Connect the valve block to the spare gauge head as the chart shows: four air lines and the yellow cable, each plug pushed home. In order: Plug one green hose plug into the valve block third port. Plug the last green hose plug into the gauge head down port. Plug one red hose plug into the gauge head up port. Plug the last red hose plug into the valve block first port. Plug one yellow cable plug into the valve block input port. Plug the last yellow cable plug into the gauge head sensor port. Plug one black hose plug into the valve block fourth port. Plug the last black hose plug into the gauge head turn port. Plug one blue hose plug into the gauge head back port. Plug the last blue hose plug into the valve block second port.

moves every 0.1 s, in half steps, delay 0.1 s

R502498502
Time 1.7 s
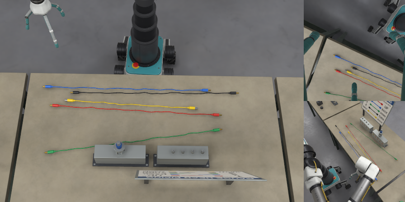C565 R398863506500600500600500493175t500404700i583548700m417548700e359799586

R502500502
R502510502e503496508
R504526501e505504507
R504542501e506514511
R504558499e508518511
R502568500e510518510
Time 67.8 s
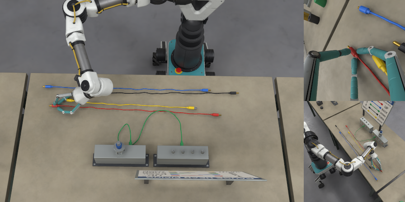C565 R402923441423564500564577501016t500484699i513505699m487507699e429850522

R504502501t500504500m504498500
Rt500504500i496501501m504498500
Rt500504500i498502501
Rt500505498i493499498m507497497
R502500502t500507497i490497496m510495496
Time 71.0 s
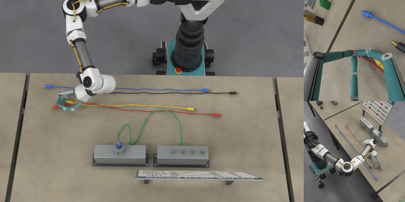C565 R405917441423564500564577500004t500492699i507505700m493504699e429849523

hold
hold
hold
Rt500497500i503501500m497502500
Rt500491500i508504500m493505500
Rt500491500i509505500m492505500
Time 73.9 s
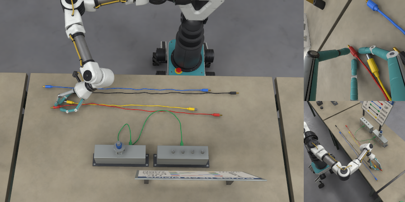C565 R404923441425564483562577514024t500481699i516508699m484508699e426851533

hold
R500502502t500504500i496499500m504499500
R500502500
R500504500t500504500i496499500m504499500
R502504500t500504501i496499501m503499501
Rt500504500m503499501
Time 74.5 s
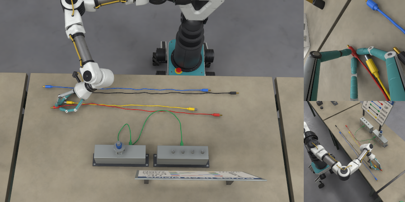C565 R404924440425564483562577514014t500486699i512505699m489505699e426851533

Rt500505500i496500501m503499501
Rt500505498i495499498m504499498
Rt500508497i491497496m507497497
Rt500507497
Rt500509498i492496498m507496498
Rt500509497i492496497m508496497
R502498502t500511497i491495497m509495497
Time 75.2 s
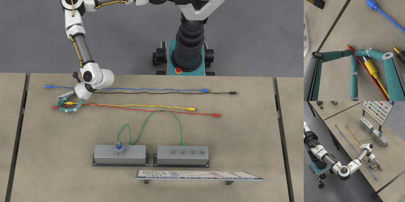C565 R404924440425564483562577514005t500489700i507504698m493504698e426851532

R502486502t500511496i489494496m511494496
R506472503t500512496i488493495m512494495
R515446506t500513495i486492494m513492494
R525426507t500512496i485491493m515491493
R533420508t500513495i484490492m516490492
R537428507t500513495i482489491m518489491
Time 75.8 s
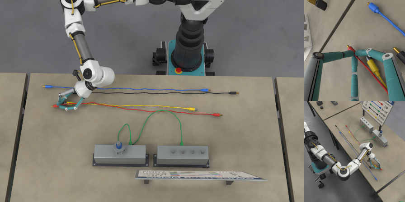C565 R405919441425564483562577514003t500493698i507505699m493505699e425851534

R529450508t500514495i481488491m519488491
hold
hold
R504492501
hold
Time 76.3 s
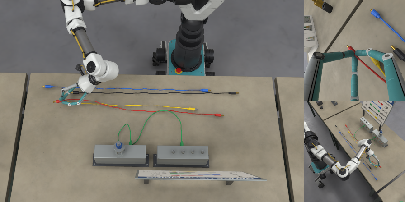C565 R410910442425564483562577514003t500493698i507505699m493505699e425849534

hold
R525490489500494500500
R549482477500486500500
R580476465500466500500e503490490
R599474459500448500500
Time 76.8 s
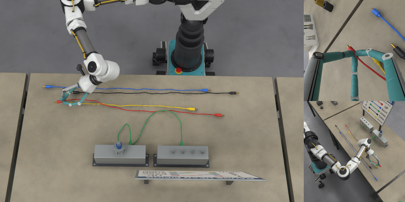C565 R412909440425564481562577516003t500493698i507505699m493505699e426849533

R612476459500432500500
R616480461500426500500
R618486460500422500500
R620490462500420500500
R620494464500420500500
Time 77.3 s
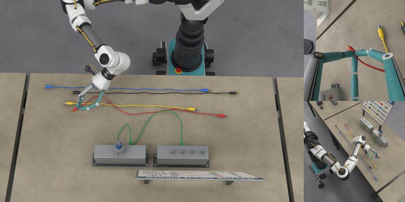C565 R433905430438564454551577539003t500493698i507505699m493505699e425848535

R620494464500420498500
R618496462500420498500
R616498459500420498500
R612504449500420498500
R607510438500422498500
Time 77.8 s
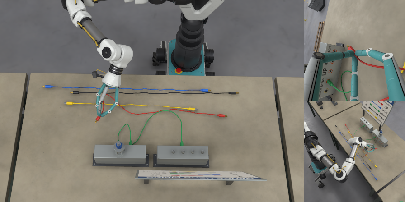C565 R457905421469565430525576560003t500493698i507505699m493505699e424849541

R594522419500436498500
R581532407498454498500e514498425
R557536410498474500500e517496417
R537532427e517492427
R518522455e512498454
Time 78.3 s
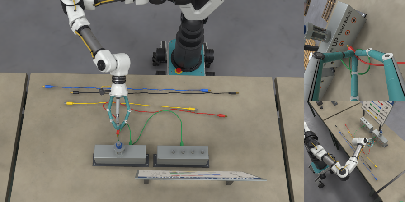C565 R476910406498565424501576565003t500493698i507505699m493505699e426849533

hold
hold
hold
hold
hold
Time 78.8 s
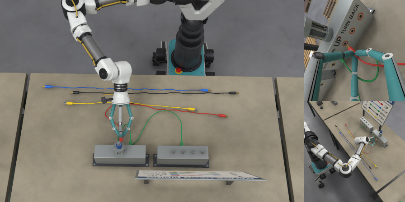C565 R478913400500565424500576565003t500493698i507505699m493505699e427849527

R502496502
R502496500
R503496494500500498500
R503496490
R502496488
R502496488
R502496488
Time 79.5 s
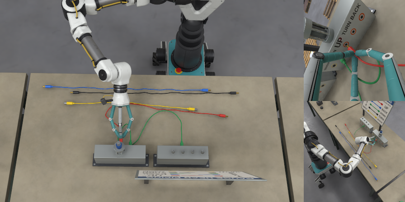C565 R478913398500565424500576565003t500493698i507505699m493505699e428849526

R502496486
R502496486
R502496486
R502494486
R502492484
